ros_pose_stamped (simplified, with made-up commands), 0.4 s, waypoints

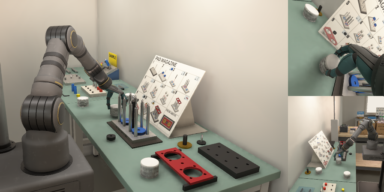R 434 372 901, 1 0 -100, 99 -13 1, 51, tips 13 6 105, 20 69 106, 6 70 105. Base. Camera -48 -817 1340, 45 85 -29, 89 -46 3
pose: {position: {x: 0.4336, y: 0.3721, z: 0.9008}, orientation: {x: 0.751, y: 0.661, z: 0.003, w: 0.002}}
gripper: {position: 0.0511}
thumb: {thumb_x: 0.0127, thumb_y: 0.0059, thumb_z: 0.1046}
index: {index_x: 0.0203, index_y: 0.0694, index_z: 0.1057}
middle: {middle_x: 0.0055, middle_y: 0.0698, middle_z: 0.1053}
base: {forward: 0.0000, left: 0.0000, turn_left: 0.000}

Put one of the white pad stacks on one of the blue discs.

pose: {position: {x: 0.4332, y: 0.3604, z: 0.9977}, orientation: {x: 0.736, y: 0.677, z: 0.002, w: 0.002}}
gripper: {position: 0.0366}
thumb: {thumb_x: 0.0133, thumb_y: 0.0162, thumb_z: 0.1047}
index: {index_x: 0.0198, index_y: 0.0640, index_z: 0.1055}
middle: {middle_x: 0.0055, middle_y: 0.0641, middle_z: 0.1045}
base: {forward: 0.0001, left: -0.0001, turn_left: 0.000}
